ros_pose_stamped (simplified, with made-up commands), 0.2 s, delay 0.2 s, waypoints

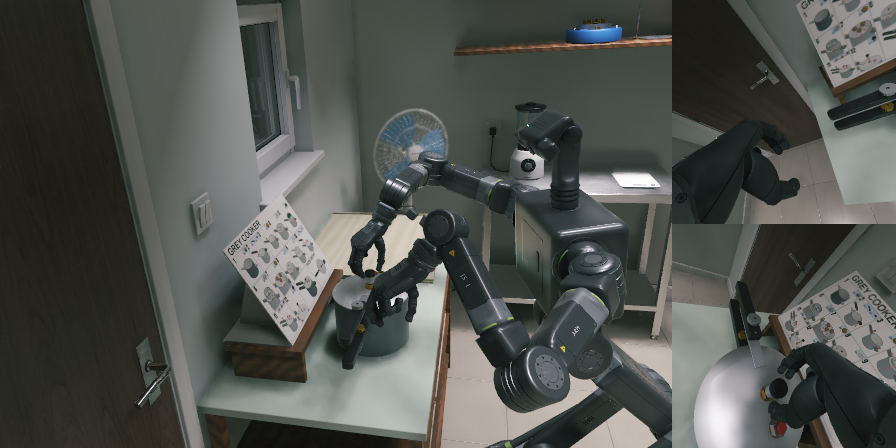R 488 -121 219, 0 0 -100, 87 48 0, 42, tips 15 18 124, 24 75 125, 6 76 125, -10 41 64, -22 39 58. L 460 260 304, -1 0 -100, -100 -2 1, 44, tips 15 -17 124, 24 -76 125, 6 -77 126, -10 -41 66, -21 -39 60. Base. Camera 545 1216 911, 2 -93 -38, -100 1 -7
right_pose: {position: {x: 0.4878, y: -0.1210, z: 0.2194}, orientation: {x: -0.507, y: -0.862, z: 0.000, w: 0.002}}
right_gripper: {position: 0.0424}
right_thumb: {thumb_x: 0.0150, thumb_y: 0.0181, thumb_z: 0.1243}
right_index: {index_x: 0.0241, index_y: 0.0754, index_z: 0.1251}
right_middle: {middle_x: 0.0061, middle_y: 0.0756, middle_z: 0.1253}
right_ring: {ring_x: -0.0100, ring_y: 0.0412, ring_z: 0.0644}
right_little: {little_x: -0.0219, little_y: 0.0395, little_z: 0.0580}
left_pose: {position: {x: 0.4597, y: 0.2603, z: 0.3038}, orientation: {x: 0.716, y: -0.698, z: -0.003, w: 0.000}}
left_gripper: {position: 0.0442}
left_thumb: {thumb_x: 0.0148, thumb_y: -0.0172, thumb_z: 0.1243}
left_index: {index_x: 0.0238, index_y: -0.0763, index_z: 0.1252}
left_middle: {middle_x: 0.0061, middle_y: -0.0766, middle_z: 0.1256}
left_ring: {ring_x: -0.0099, ring_y: -0.0405, ring_z: 0.0661}
left_little: {little_x: -0.0214, little_y: -0.0391, little_z: 0.0595}
base: {forward: 0.0000, left: 0.0000, turn_left: 0.000}

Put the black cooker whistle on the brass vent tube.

right_pose: {position: {x: 0.4015, y: -0.1601, z: 0.2946}, orientation: {x: -0.513, y: -0.858, z: 0.003, w: 0.002}}
right_gripper: {position: 0.0603}
right_thumb: {thumb_x: 0.0150, thumb_y: 0.0091, thumb_z: 0.1243}
right_index: {index_x: 0.0241, index_y: 0.0844, index_z: 0.1251}
right_middle: {middle_x: 0.0061, middle_y: 0.0846, middle_z: 0.1253}
right_ring: {ring_x: -0.0100, ring_y: 0.0400, ring_z: 0.0656}
right_little: {little_x: -0.0209, little_y: 0.0395, little_z: 0.0589}
left_pose: {position: {x: 0.4594, y: 0.2601, z: 0.3040}, orientation: {x: 0.713, y: -0.701, z: 0.000, w: -0.002}}
left_gripper: {position: 0.0439}
left_thumb: {thumb_x: 0.0149, thumb_y: -0.0176, thumb_z: 0.1243}
left_index: {index_x: 0.0238, index_y: -0.0759, index_z: 0.1251}
left_middle: {middle_x: 0.0061, middle_y: -0.0760, middle_z: 0.1256}
left_ring: {ring_x: -0.0099, ring_y: -0.0405, ring_z: 0.0664}
left_little: {little_x: -0.0215, little_y: -0.0391, little_z: 0.0599}
base: {forward: -0.0001, left: 0.0002, turn_left: 0.000}
